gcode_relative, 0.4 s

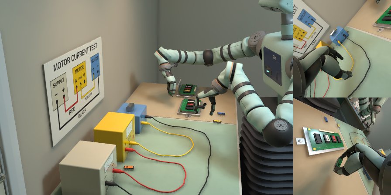R 525 -226 67, 1 0 -100, -28 96 0, 20, tips 12 17 104, 12 61 106, 5 38 53. L 434 153 121, 0 0 -100, -96 29 0, 30, tips 13 -10 105, 13 -69 105, 5 -37 63. Base. Camera 704 1331 638, -3 -93 -36, -100 4 0

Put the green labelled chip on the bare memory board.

T1 G91 G1 X-24.6 Y2.2 Z0.1 A0.1 B0.0 C16.5 S4.9
T2 G91 G1 X0.0 Y0.0 Z0.0 A0.0 B0.0 C0.0 S30.1
